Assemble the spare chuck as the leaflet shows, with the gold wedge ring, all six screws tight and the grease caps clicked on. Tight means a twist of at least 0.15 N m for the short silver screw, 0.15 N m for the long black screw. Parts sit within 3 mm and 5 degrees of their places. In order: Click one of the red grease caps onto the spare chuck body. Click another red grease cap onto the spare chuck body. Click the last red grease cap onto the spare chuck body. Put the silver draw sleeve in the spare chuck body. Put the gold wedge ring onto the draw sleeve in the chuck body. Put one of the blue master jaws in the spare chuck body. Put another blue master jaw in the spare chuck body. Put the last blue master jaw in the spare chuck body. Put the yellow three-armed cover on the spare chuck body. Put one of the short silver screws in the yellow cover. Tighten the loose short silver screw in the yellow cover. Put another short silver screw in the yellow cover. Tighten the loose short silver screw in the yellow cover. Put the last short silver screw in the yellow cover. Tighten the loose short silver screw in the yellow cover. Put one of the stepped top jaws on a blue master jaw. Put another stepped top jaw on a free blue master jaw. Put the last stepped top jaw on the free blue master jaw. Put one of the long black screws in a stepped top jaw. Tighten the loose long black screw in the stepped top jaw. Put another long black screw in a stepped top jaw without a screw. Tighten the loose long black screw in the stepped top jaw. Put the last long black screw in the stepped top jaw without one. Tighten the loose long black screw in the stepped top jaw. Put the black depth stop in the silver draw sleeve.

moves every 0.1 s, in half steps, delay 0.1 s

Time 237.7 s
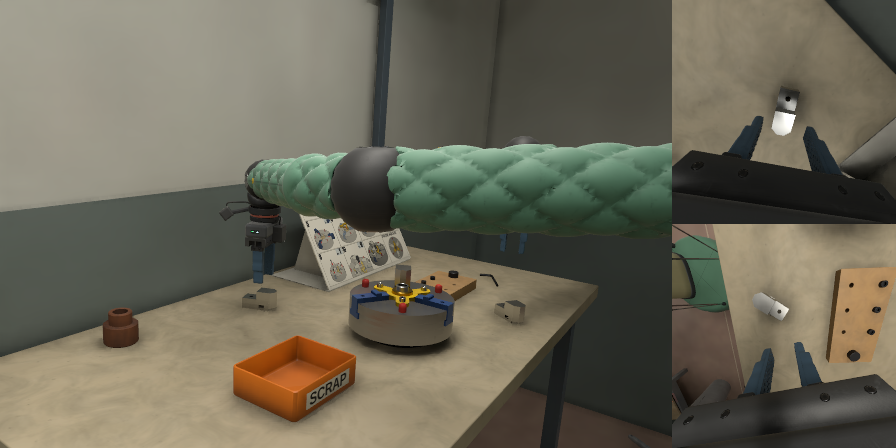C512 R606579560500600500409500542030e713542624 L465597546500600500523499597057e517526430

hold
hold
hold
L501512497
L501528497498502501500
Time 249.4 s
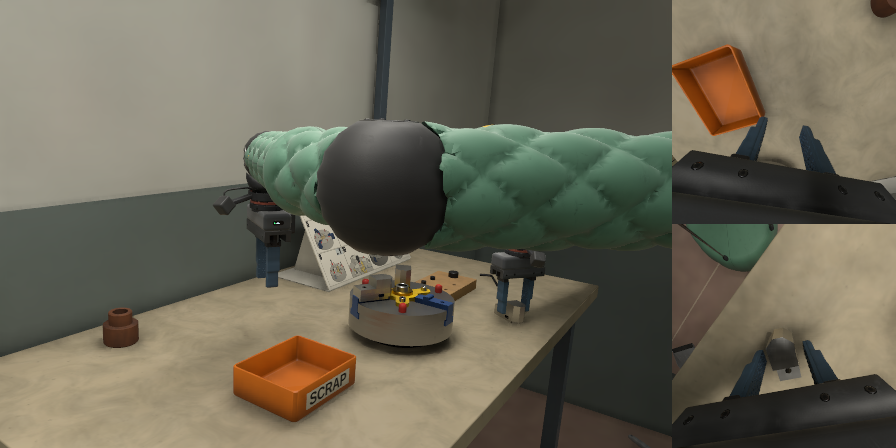C512 R605609545500600500406500466048e706557620 L474579486500600500459500591046e515516366

R502496499501500502463
hold
hold
hold
R503486501
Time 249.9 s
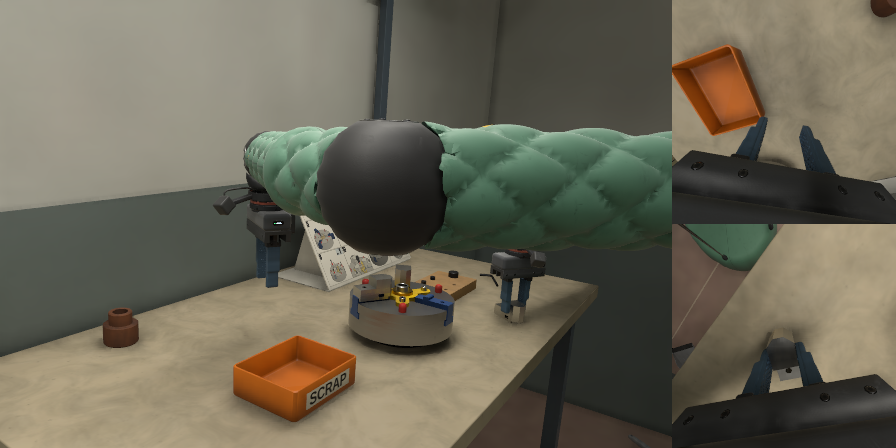C512 R605609545500600500406500466032e706557620 L474579486500600500459500591046e515516366

R503472501
R502454499
R502438499e488474507
R502444499e488476507
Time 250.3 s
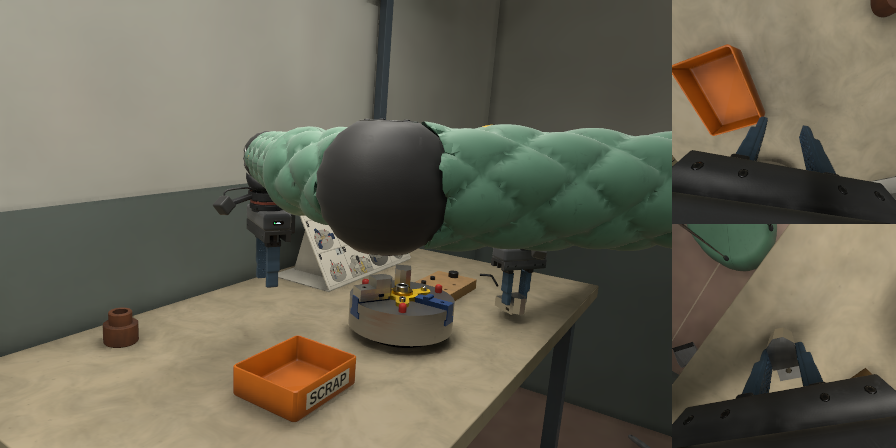C512 R605603545500600500406500466032e706555620 L474579486500600500459500591046e515516365

R502462499e491486505
R502482499e491496500
R503490501
R503494501
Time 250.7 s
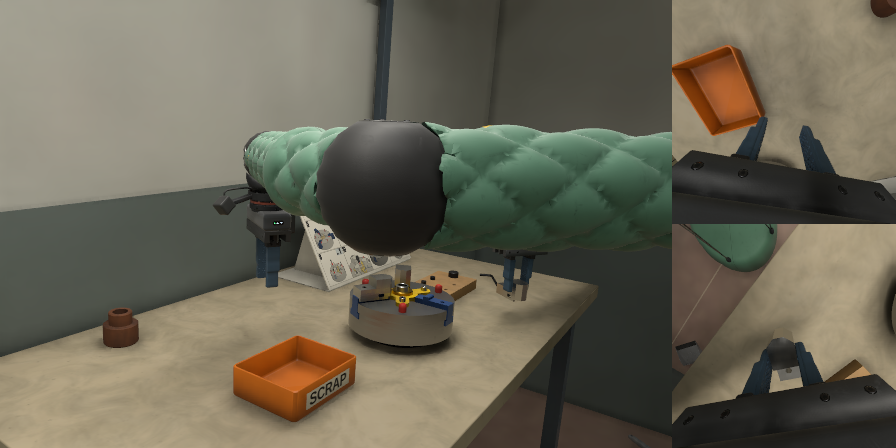C512 R605596545500600500406500466032e704551621 L474579486500600500459500591046e515516365

hold
R502492499
R498482497500492500500
R491470492500478500500
R477464483500450500500
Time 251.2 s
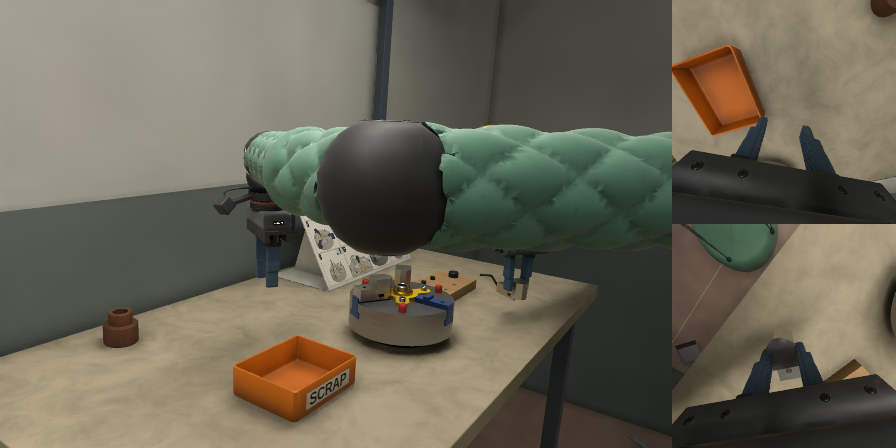C512 R605595545500600500407500464032e704551621 L474579486500600500459500591046e515516365

R463462475500426500500
R455464470500412500500 L502498499
R454468468500406500500e428480490
R454474468498406501500e431480488
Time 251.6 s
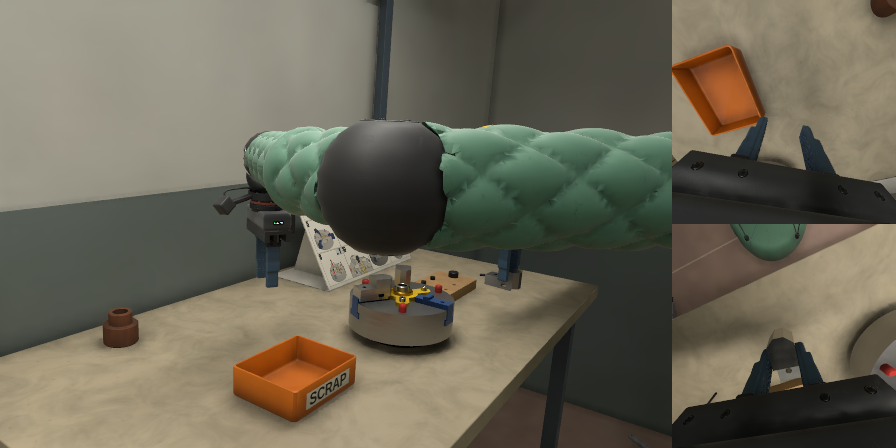C512 R597588540500600500436500423032e692547620 L474579486500600500459500591046e515516365

R454476468498406501500e435486487
R455476470500406500500e433486483
R455478470501406502500e435484482
R453478469499404503500e435488479
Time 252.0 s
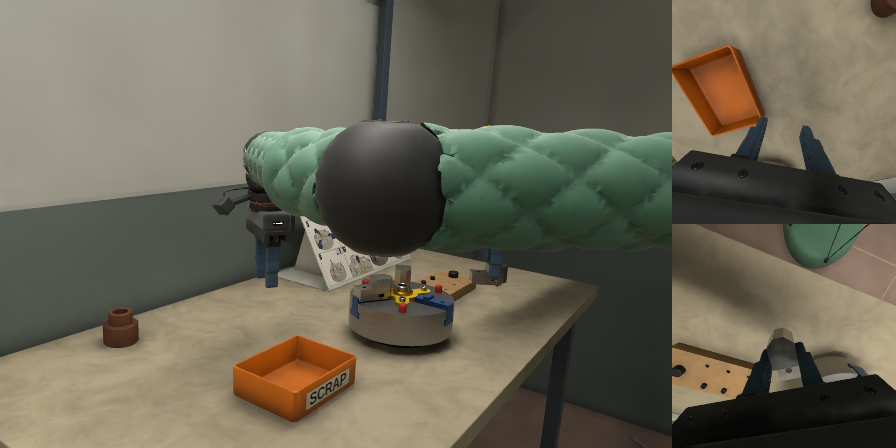C512 R587584533501600500502500400032e678543618 L474579486500600500459500591046e515516365

R455480470498406501500e440490479
R455480470500406500500e440484479
R455482470500404500500e441486478
R454482468501404502500e439488473
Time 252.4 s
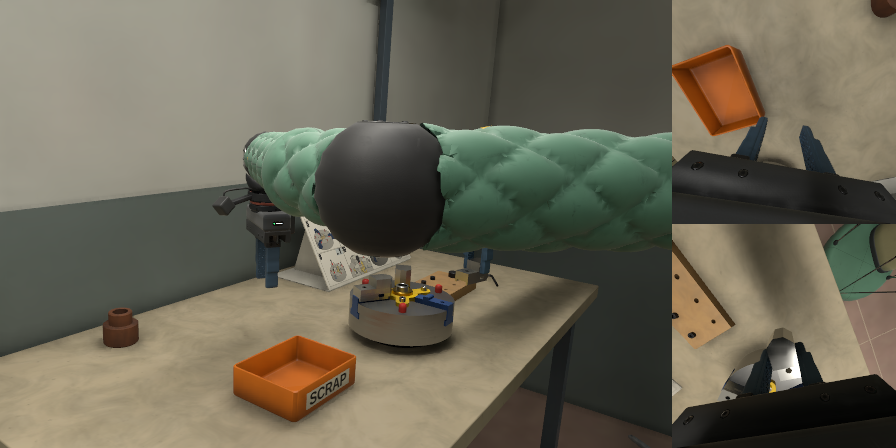C512 R576581526501600500567500426032e665539613 L474579486500600500459500591046e515516365

R453484469499404503500e444486474
R454486468500404500500
R455486470500406500500
R455486470500404500500
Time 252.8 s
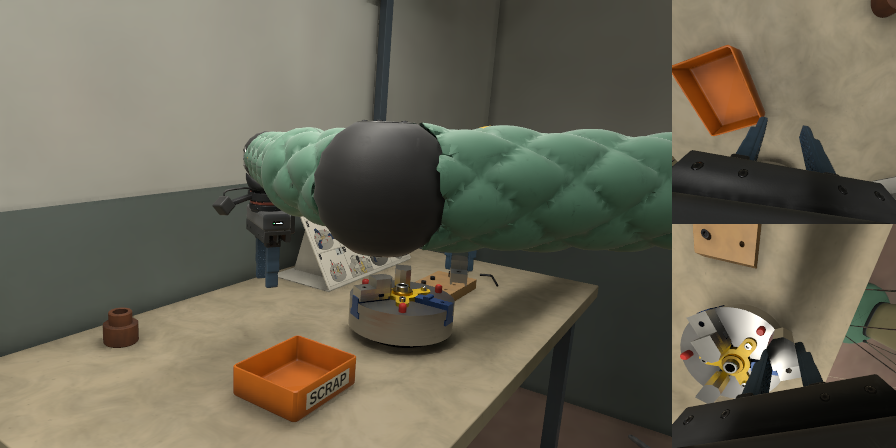C512 R565579519501600501599500489032e653535608 L474579486500600500459500591046e515516365

R455490470500404500500
R455496470498406501500
R459502473498414501500
R470510480501436502500
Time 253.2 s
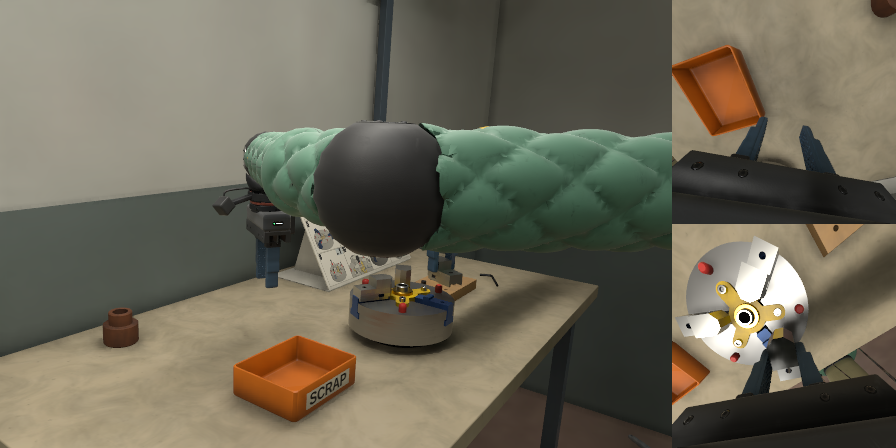C512 R555578513500600501582499557032e643533602 L474579486500600500459500591046e515516365

R485514490501464502500
R497508495498484501500
hold
R503494501500500500500
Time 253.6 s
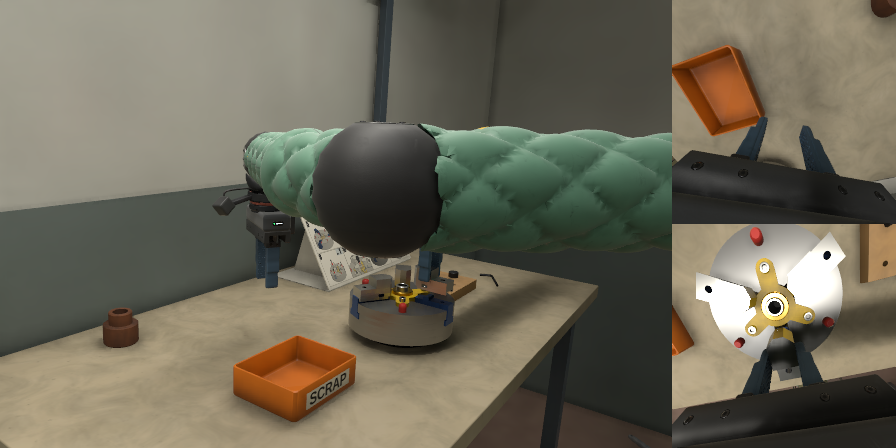C512 R550581510500600500559500580032e639533599 L474579486500600500459500591046e515516366

hold
hold
R506502499500498500500
R508512498
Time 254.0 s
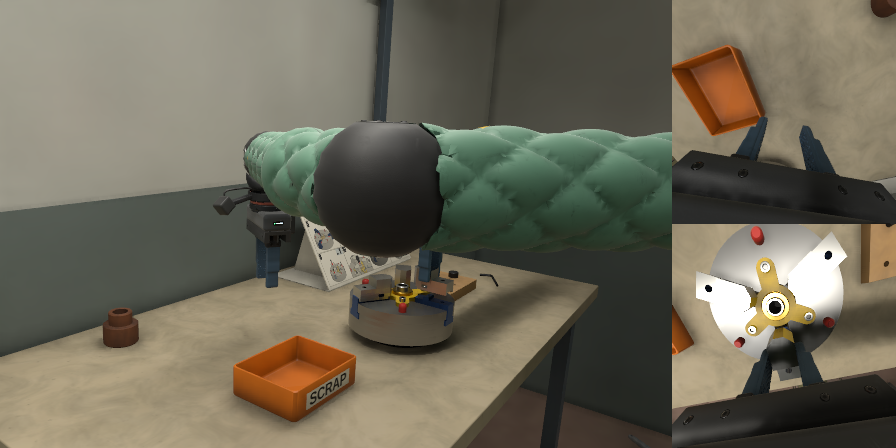C512 R550581510500600500559500580032e639533599 L474579486500600500459500591046e515516365

R508516498
R504516500
R503512501
R503508501
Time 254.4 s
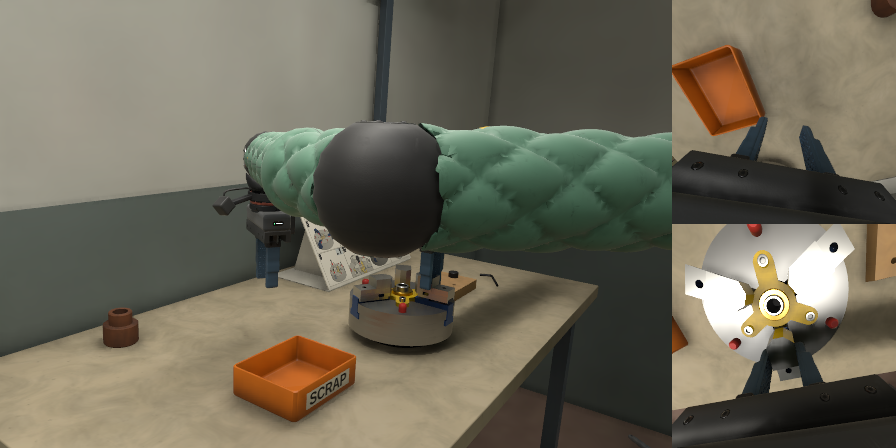C512 R551586509500600500559500581032e639535599 L474579486500600500459500591046e515516365

R503502501
hold
R503494498
hold
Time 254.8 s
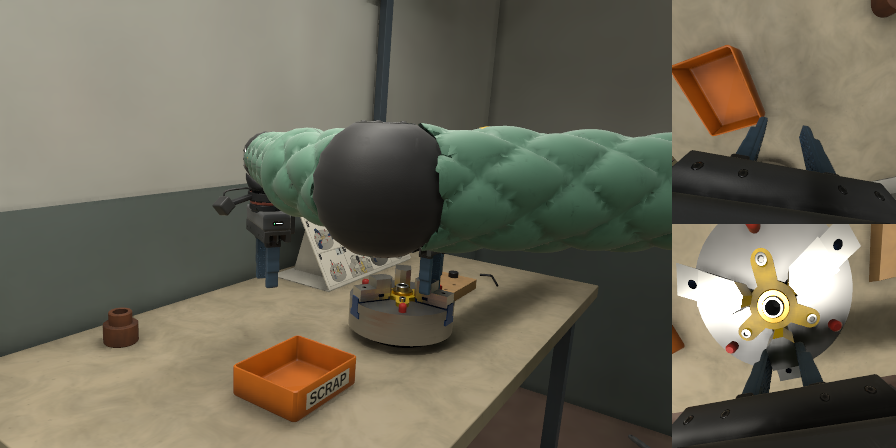C512 R551588510500600500559500581032e639537599 L474579486500600500459500591046e515516365

hold
hold
R503498501500500500514
hold
hold
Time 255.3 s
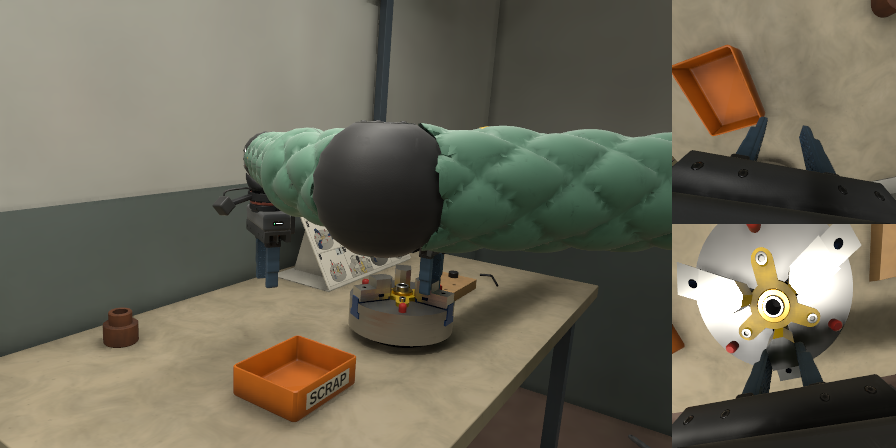C512 R551588509500600501559500581036e639537599 L474579486500600500459500591046e515516365

hold
hold
hold
R504478500
R504460502
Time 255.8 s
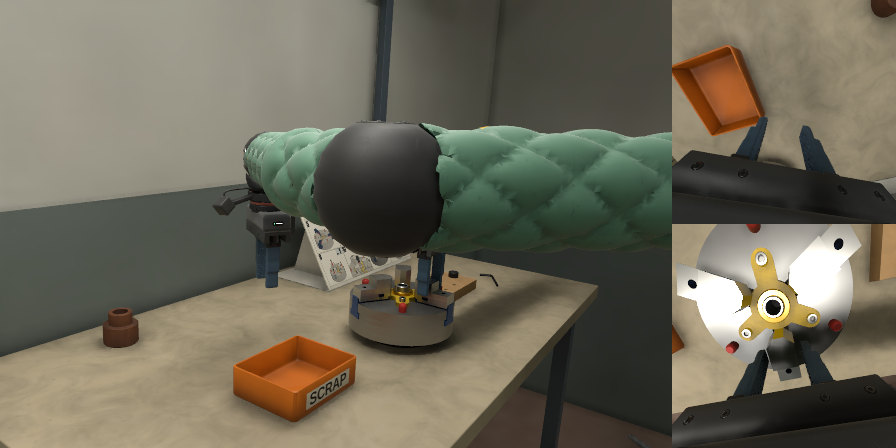C512 R551588509500600501559500581046e639537599 L474579486500600500459500591046e515516366

R504448511
R503448526500498500497
R504460564500496500507
R506476603499496498505
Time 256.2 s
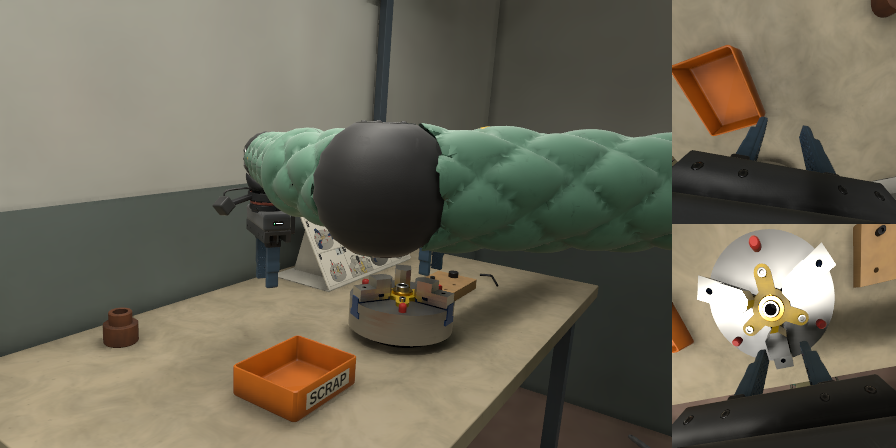C512 R551577513500600501558500582043e640531601 L474579486500600500459500591046e515516366

R507488625499496498500
R508496631500494500504
R509504629
R508512627500496500497
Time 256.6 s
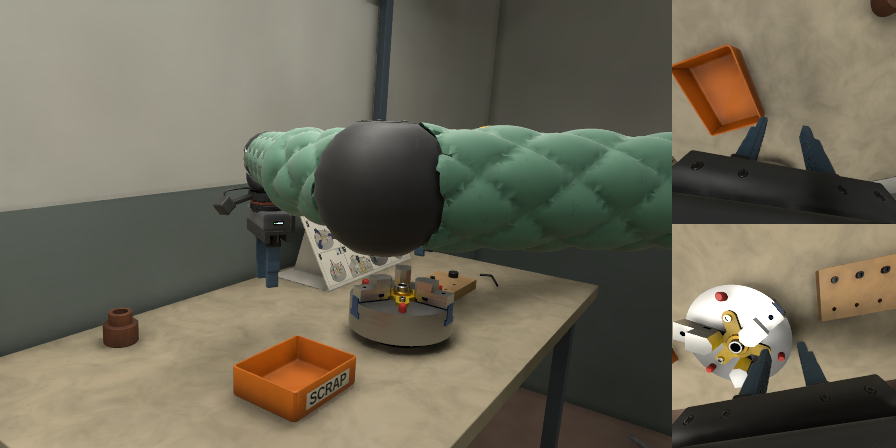C512 R551576540500600500555500584037e654529610 L474579486500600500459500591046e515516366

R505528622500494500500
R506546616500494500500
R508570595
R506584570501498502500
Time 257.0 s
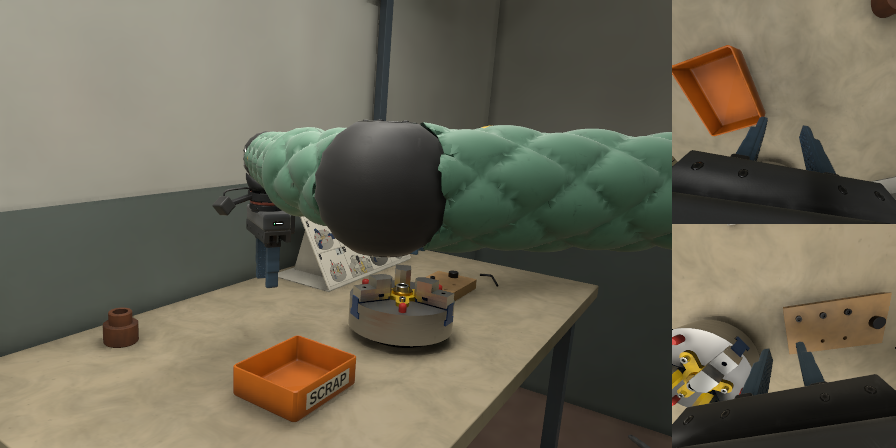C512 R552584566501600499552500586034e667531615 L474579486500600500459500591046e515516365

R503572537501498502500
R502544512501498502503
R503520501
hold
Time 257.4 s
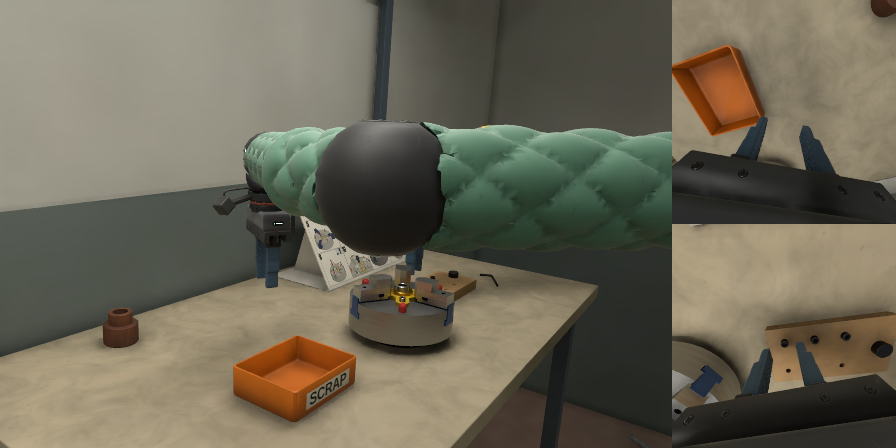C512 R552598573500600499550500586036e672538616 L474579486500600500459500591046e515516365

R503498501500502500495
R503498501
R503498501500500500500
R502496499500500500505
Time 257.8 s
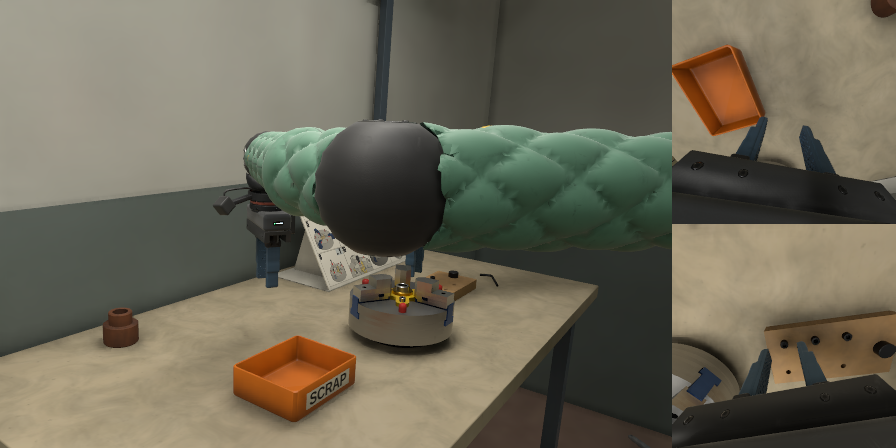C512 R552599573500600500551500586032e672538616 L474579486500600500459500591046e515516365

hold
hold
hold
R504508500
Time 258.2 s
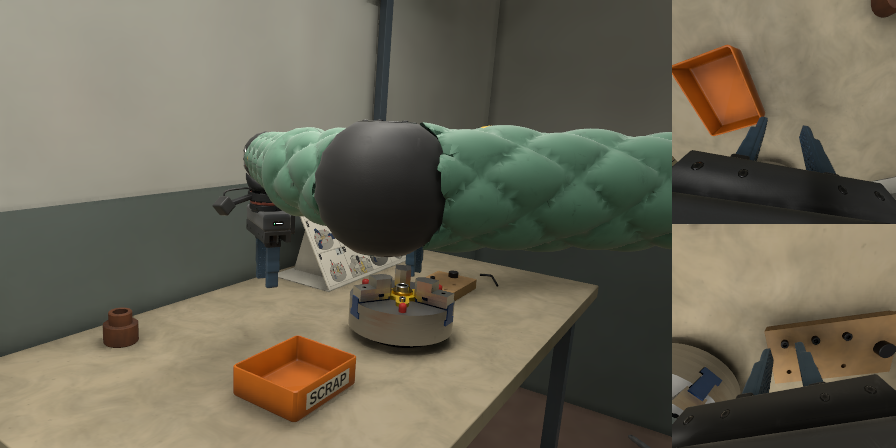C512 R552598573501600500551500586032e672538616 L474579486500600500459500591046e515516365

R503520501501498502500
R503532501
R503534501
R504526500
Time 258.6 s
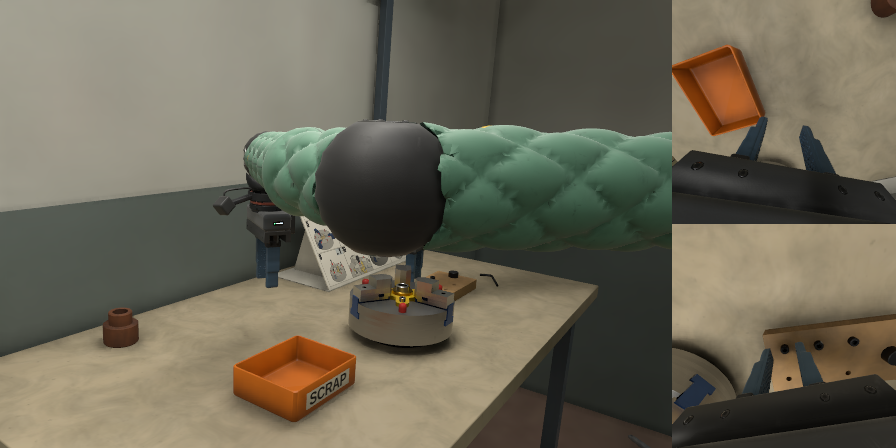C512 R552604573500600500550500587032e672540616 L474579486500600500459500591046e515516365

R503514501
hold
hold
R503496498501500502468
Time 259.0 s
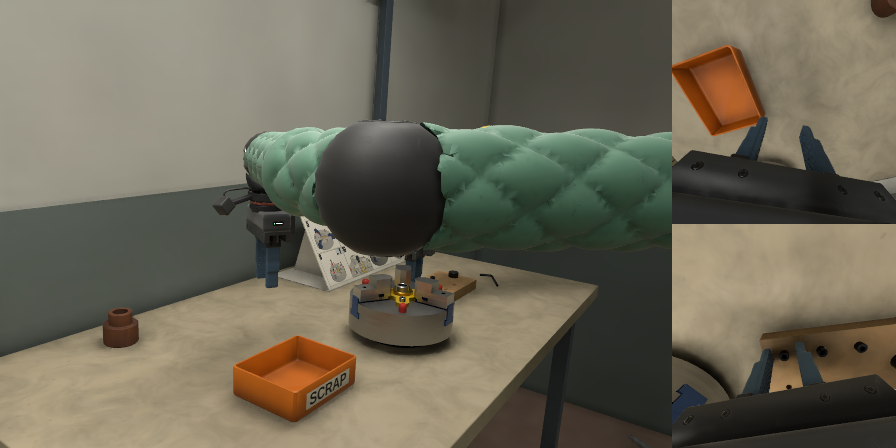C512 R552607573500600500550500586032e672542616 L474579486500600500459500591046e515516365

L503496501
hold
hold
hold
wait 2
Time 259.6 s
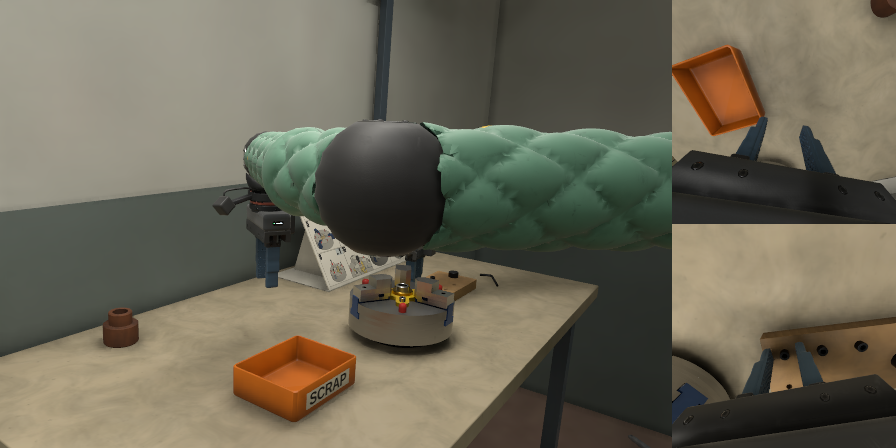C512 R552607573499600500550500586032e672542616 L474579486500600500459500591046e515516365

hold
hold
hold
R503496501
R503486501
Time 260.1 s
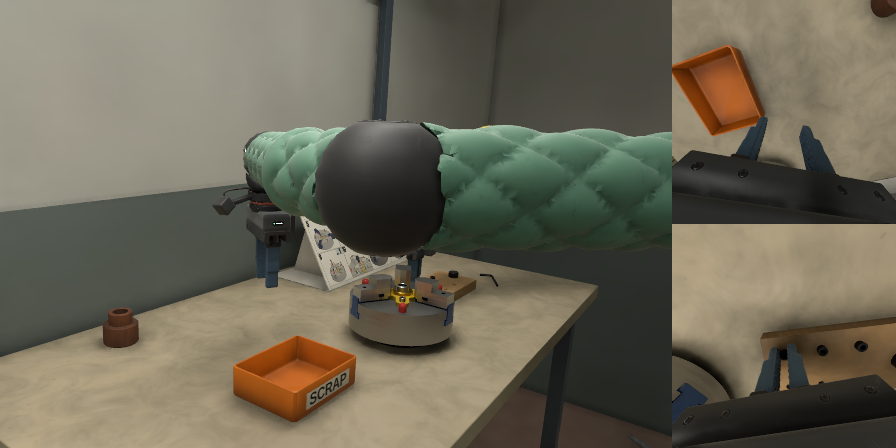C512 R552607573499600500550500586011e672542616 L474579486500600500459500591046e515516365

R503474501
R503456501
R503444501
R503448501e486476499
